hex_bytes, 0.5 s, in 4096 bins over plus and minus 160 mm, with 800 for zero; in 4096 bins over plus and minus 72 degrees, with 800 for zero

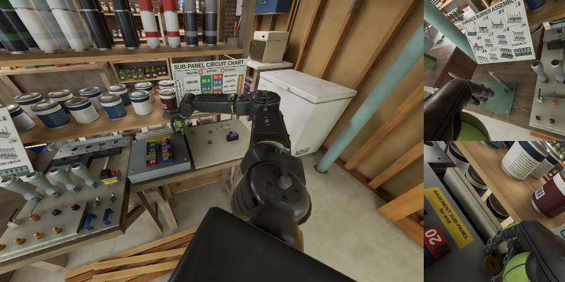R -177 450 612, -1 100 -1, -68 0 73, 12, tips 2 28 125, 28 65 126, 7 44 72, -10 42 64, -21 40 57. L -550 212 59, 0 100 0, 88 0 -48, 96, tips 15 12 123, 21 -106 124, 4 -106 125, -13 -107 122, -28 -104 102. Base. Head -61 40. Camera 1358, 0 64 77, 100 0 0

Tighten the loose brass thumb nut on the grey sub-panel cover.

800800800800800800FFF8D289B7F07967507CF800800800800800800800800800800800800800800800000800800800800800800800800800800800800800800800800800800800800
